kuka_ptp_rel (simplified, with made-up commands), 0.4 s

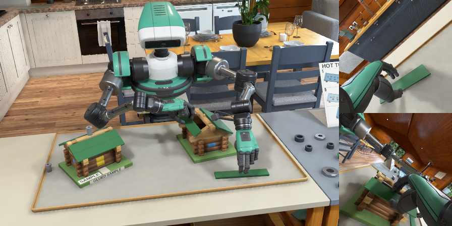R joints 74 26 -42 90 110 -73 -48, 517 41 964, -7 51 -86, -12 85 51, 23, tips 15 29 123, 23 66 125, 7 68 125, -10 42 56, -22 42 51. L joints 101 32 -81 59 69 -60 25, 754 202 863, 0 0 -100, -100 10 0, 35, tips 15 -22 124, 23 -72 125, 6 -72 125, -10 -40 66, -21 -39 59. Torso joints 147. Base. Camera 1852 -193 1627, -90 11 -42, 14 99 -4

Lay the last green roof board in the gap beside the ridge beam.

R: PTP_REL {A1 -0.58, A2 -0.29, A3 0.10, A4 -0.31, A5 0.27, A6 -0.04, A7 -0.99}
R: GRIP(8.3)
L: PTP_REL {A1 -0.51, A2 0.03, A3 -0.05, A4 -0.02, A5 -0.24, A6 0.49, A7 0.08}
L: GRIP(35.2)
